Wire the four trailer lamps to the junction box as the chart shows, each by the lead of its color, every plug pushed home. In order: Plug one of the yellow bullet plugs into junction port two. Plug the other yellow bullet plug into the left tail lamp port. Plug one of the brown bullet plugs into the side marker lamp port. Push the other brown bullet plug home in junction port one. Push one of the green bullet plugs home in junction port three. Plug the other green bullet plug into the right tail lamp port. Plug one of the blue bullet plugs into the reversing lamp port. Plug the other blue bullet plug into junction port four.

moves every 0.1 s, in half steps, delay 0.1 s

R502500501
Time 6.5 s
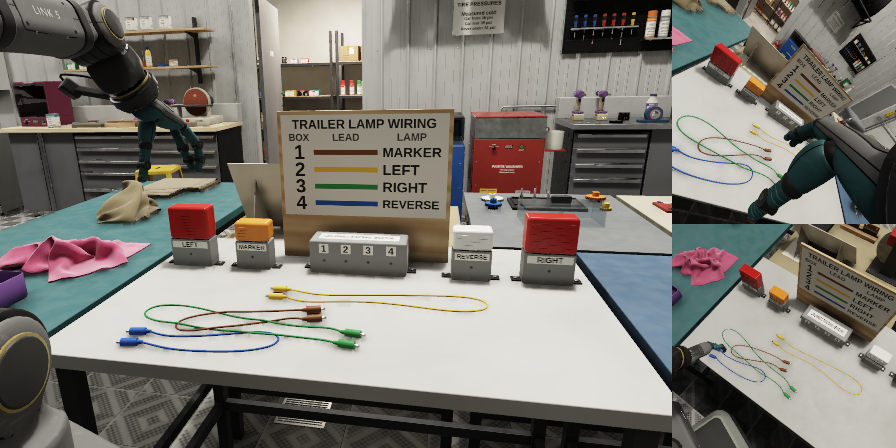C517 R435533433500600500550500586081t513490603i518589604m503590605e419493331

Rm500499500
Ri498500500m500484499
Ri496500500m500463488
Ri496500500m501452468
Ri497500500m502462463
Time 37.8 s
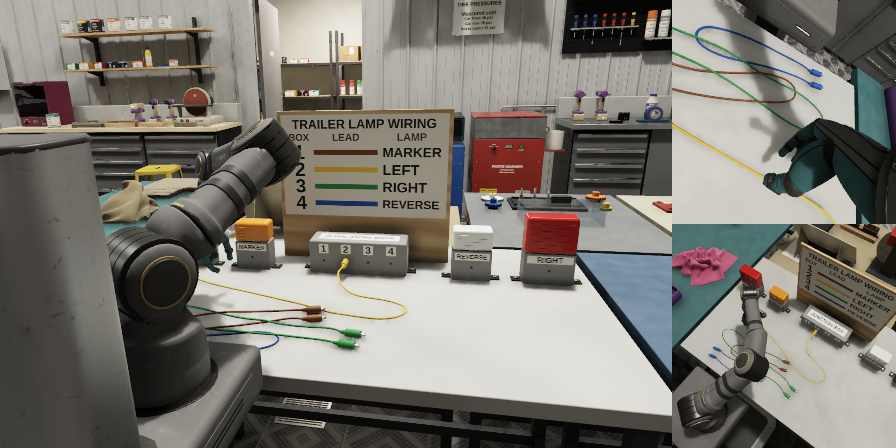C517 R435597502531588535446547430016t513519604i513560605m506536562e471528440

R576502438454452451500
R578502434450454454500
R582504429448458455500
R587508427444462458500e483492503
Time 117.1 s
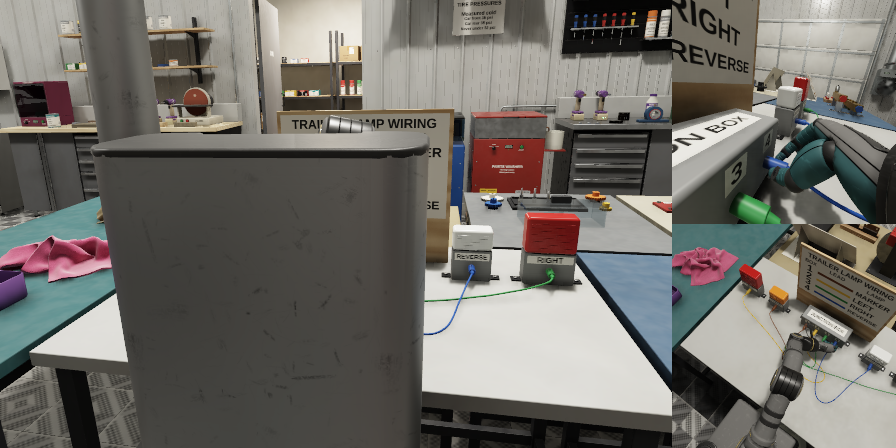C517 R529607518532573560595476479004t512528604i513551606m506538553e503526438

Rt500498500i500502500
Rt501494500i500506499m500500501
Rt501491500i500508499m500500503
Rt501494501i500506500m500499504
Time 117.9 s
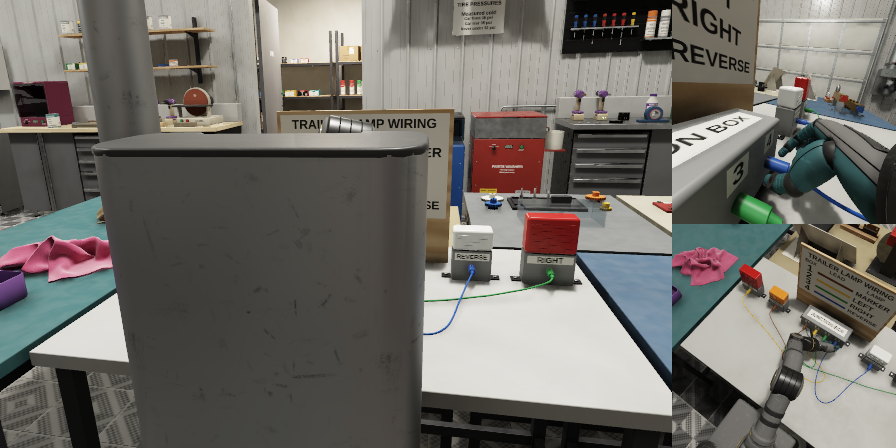C517 R529607518532573560595476479017t512519605i513560606m506536559e503526438

hold
R499482482
R495464463
R489438432
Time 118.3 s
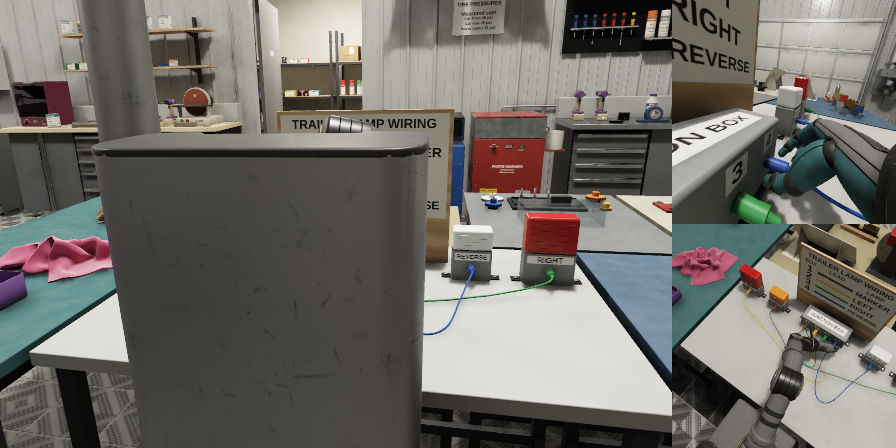C517 R529607517532573560595476479017t512519605i513560606m506536562e503526438

R482418407
R479404390
R478396383
R480396388
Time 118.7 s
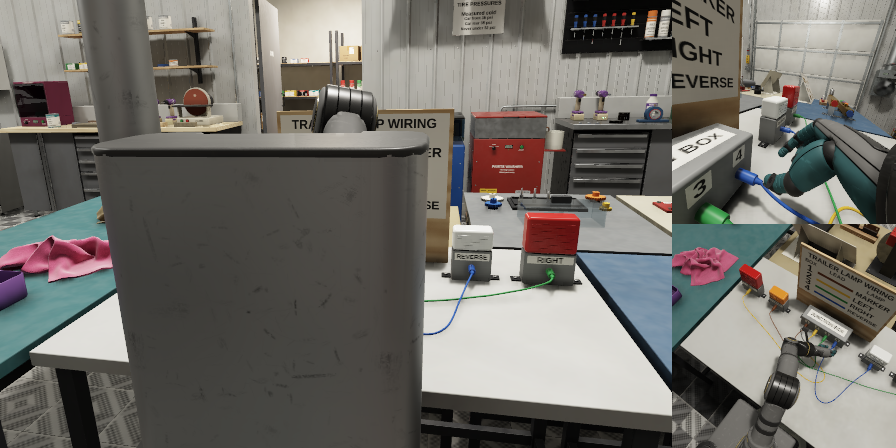C517 R526595505532573560595476479017t512519605i513560606m506536562e502513428

R483402400
R489416427
R493432453
R497456477
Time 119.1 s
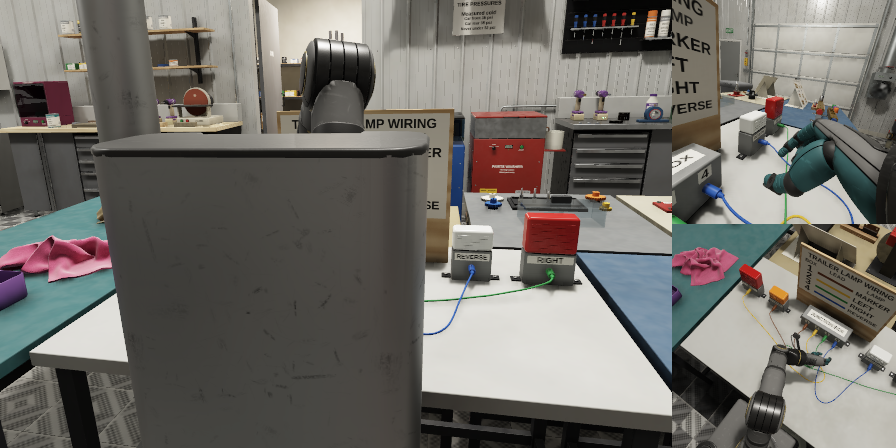C517 R523580489532573561595476480017t512519605i513560606m506536562e500499410

hold
R500492496
hold
hold
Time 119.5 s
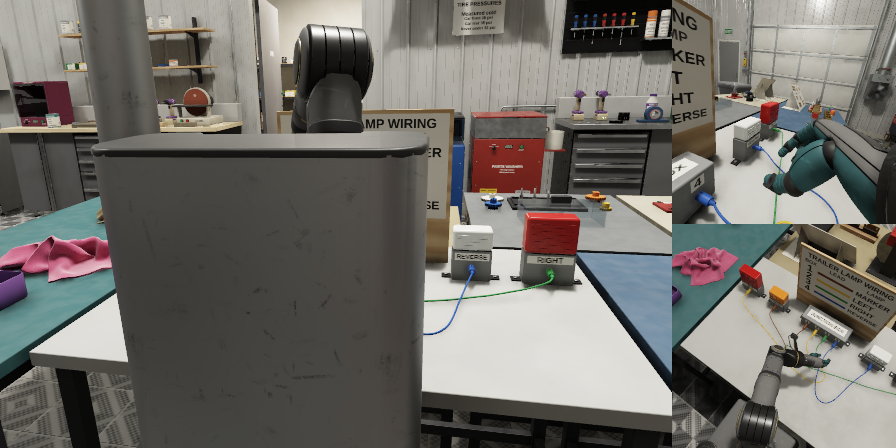C517 R522574486532573560595476479017t512519605i513560606m506536562e499497405

R502500501
hold
hold
R503500503
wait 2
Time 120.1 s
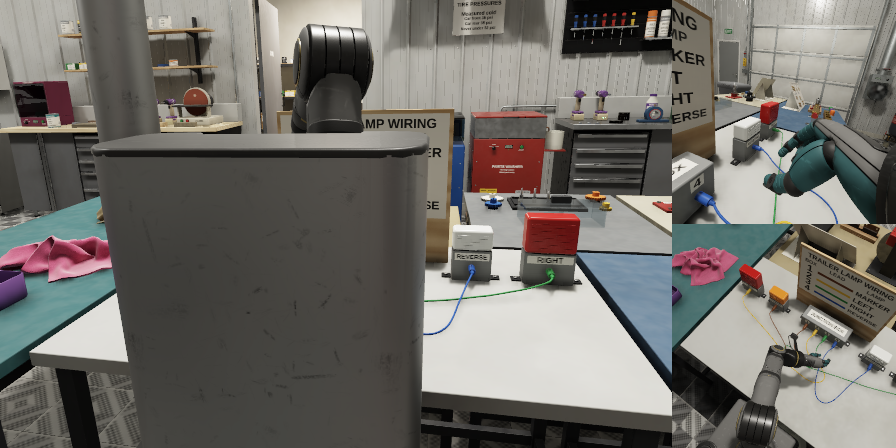C517 R522574486532573560595476479017t512519605i513560606m506536562e499497405

hold
hold
hold
hold
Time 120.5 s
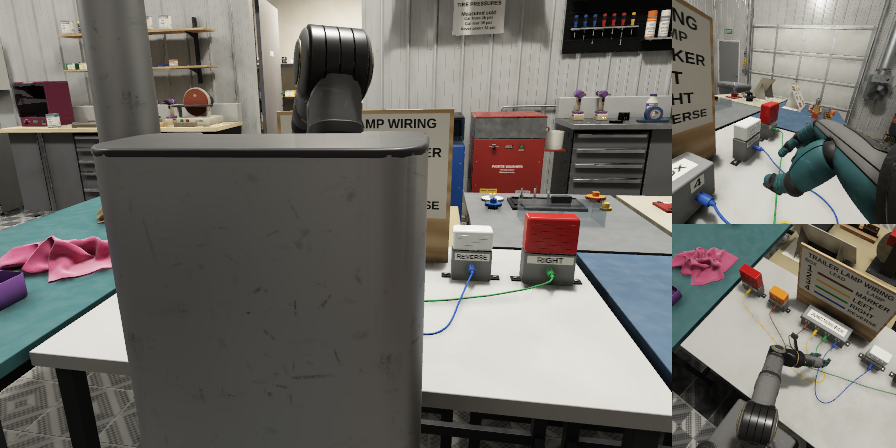C517 R522574486532573560595476479017t512519605i513560606m506536562e499497405

hold
hold
hold
hold
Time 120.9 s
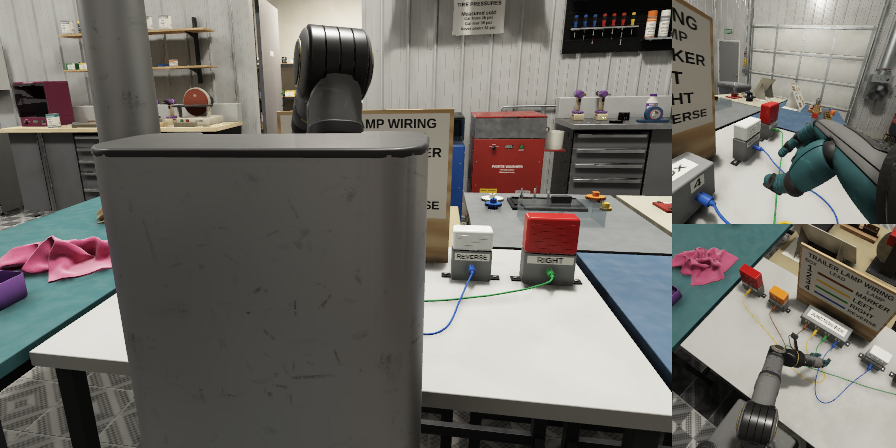C517 R522574486532573560595476479017t512519605i513560606m506536562e499497405

done
